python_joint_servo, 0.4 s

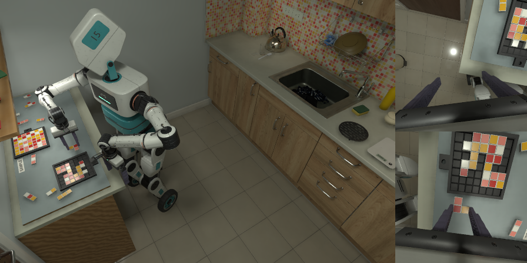R joints 69 37 -73 120 77 -102 9, 366 -127 74, 0 -1 -100, 94 -34 0, 48. L joints 119 65 -123 130 95 -78 61, 341 270 106, 0 0 -100, 0 -100 0, 128. Torso joints 393. Base. Camera 705 1091 1256, -55 -43 -72, -63 78 1
right.servo_j([1.196, 0.641, -1.281, 2.096, 1.341, -1.776, 0.164])
right.gripper.move(0.048)
left.servo_j([2.079, 1.142, -2.155, 2.278, 1.653, -1.353, 1.066])
left.gripper.move(0.128)
torso.move(0.393)
base.move(0.000, 0.000, 0.000)

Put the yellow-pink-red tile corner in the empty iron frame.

right.servo_j([1.261, 0.380, -1.374, 1.914, 1.327, -1.733, 0.243])
right.gripper.move(0.039)
left.servo_j([2.081, 1.143, -2.154, 2.278, 1.656, -1.355, 1.065])
torso.move(0.392)
